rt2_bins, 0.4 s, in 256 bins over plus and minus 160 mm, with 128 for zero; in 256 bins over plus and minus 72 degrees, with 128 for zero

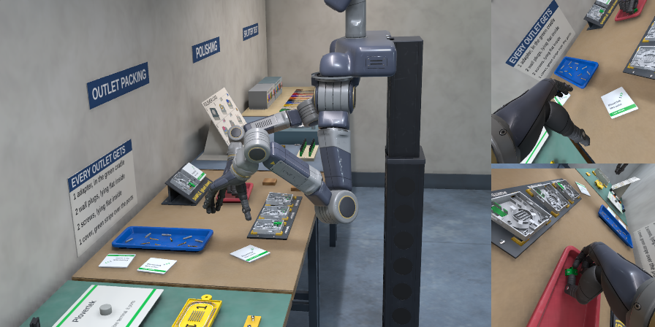R 457 -194 6, 0 0 -100, -6 100 0, 6, tips 18 31 106, 18 61 108, 6 43 70, -10 40 62, -21 39 56. L 354 359 165, 0 0 -100, -87 50 0, 96, tips 15 12 123, 21 -106 124, 4 -106 125, -13 -107 122, -28 -104 102. Base. Camera -10 1887 756, 20 -94 -28, -98 -19 -4

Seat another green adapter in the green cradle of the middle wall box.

0 129 128 132 128 128 128 255 128 128 128 128 127 128 128 128 127 128 129 127 128 129 127 128 128 128 128 128 128 0 128 128 128 128 128 128 128 128 128 128 128 128 128 128 128 128 128 128
